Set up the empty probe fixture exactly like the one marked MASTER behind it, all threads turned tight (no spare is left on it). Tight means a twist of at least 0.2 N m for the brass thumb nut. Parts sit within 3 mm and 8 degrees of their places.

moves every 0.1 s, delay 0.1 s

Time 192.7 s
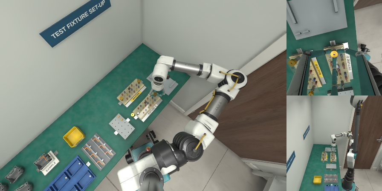C569 R520723341500600500489500401019t500484699i513508699m487509699e608645325

R499498499500571500500
R499498499500571499500
R500498500500571499500
R500498499500571500500i479487491m518484491e502500498
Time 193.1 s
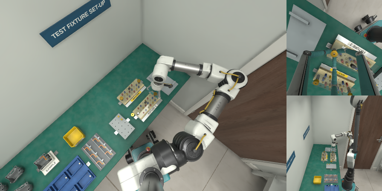C569 R520723341500600500420500441019t500484699i514508699m487508699e607645326

R500498499500558500500
R500498499500536500500
R500498499500516500500
hold
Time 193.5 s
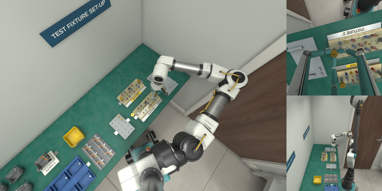C569 R520723341500600500400500497019t500484699i514508699m487508699e607644325

hold
hold
R500498499500496500500t500513495i484489493m514487493
R500497499500490500500t500504499i495496498m505496498
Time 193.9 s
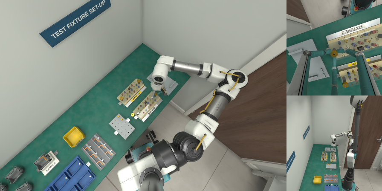C569 R521723341500600500400500498019t500484699i514508699m487508699e608644325

R500497499500478500500t500499500i501500500m499500500
R500497499500464500500t500499500i501500500m499501500
R500497499501449500500t500498500i501500500m499501500e500501499
R499498499501438500500t500498500i501500500m499501500
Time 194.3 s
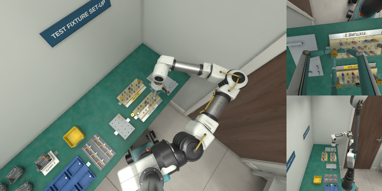C569 R521722341500600500407500464024t500482699i516510699m485509699e608645325

R499499499501432500500t500497500i503501500m497502500
R499499498500430500500e501500499
R499499498500429500500i502501500
R499498498500429500500t500499500i501501500m498501500
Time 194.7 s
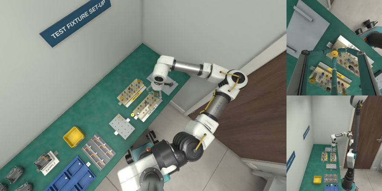C569 R521722341500600500461500408030t500479699i519511699m482511699e608644325

R499499499500429500500t500498500i501501500
R500499499500429500500e501502499
R500499499500429500500
R499498498501428500500i501500500
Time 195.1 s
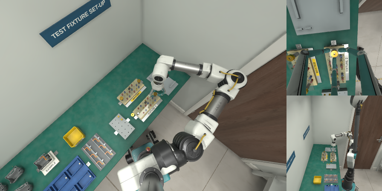C569 R521722341500600500550500414033t500477699i520511699m480512699e607645326

R499499498501428500500
R499499499500429500500e502502499
R500499499500429500500
R500499499500429500500
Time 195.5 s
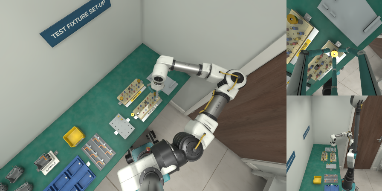C569 R520722341500600500595500469033t500477699i520511699m480512699e607646326

R500499499500429500500e503502498
R500499499500429500500
R499498499500429500500
R499498498500428500500e503501498
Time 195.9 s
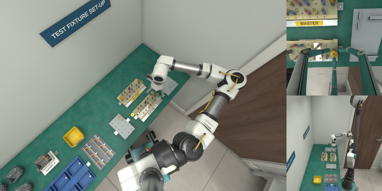C569 R521722341500600500587500549033t500477699i520511699m480512699e607646326

R500499498500428500500
R500499499500429500500
R499499499500429500500
R499499499500429500500e501502499
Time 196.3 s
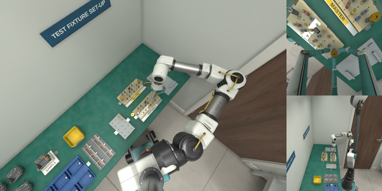C569 R520723342500600500523500597033t500477699i520511699m480512699e607647326

R499499499500429500500
R499498498500429500500
R500499499500429500500e502500498
R500500499500432500500
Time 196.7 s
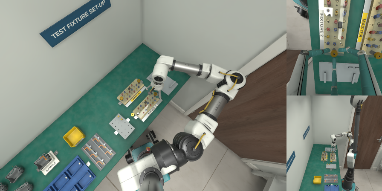C569 R520722341500600500444500583033t500477699i520511699m480512699e608647326

R500500499500451500500
hold
hold
hold
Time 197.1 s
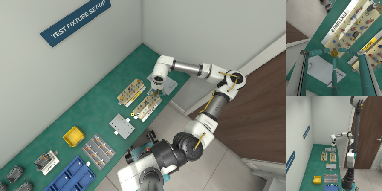C569 R521723342500600500415500552033t500477699i520511699m480512699e608647326

hold
Rt500501500i498499500m501499500
Rt500503500i496498500m503498500
Ri496498500
Rt500503500i496498500m503498500
Rt500503500i496498500m503498500
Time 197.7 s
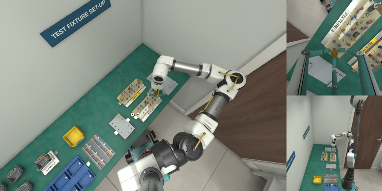C569 R521723342500600500415500552027t500480699i517510699m483510699e608647326

Rt500503501i500501500m503498501
Rt500503501i500501500
R499499499t500503499i493496498m505497498
Rt500509496i484491494m513492494
Rt500509496m513492494
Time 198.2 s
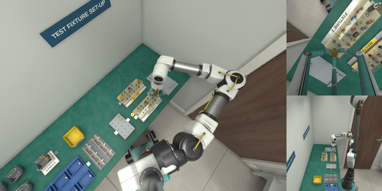C569 R520723342500600500415500553021t500483699i516509700m486508699e607647326

R500499499500503500500t500510496i485492494m514492494
R500498499500522500500t500513495i482490493m517491493
R500498498500544500500t500514495i481489492m518490492
R499498498500562500500t500515496i479488492m519488492
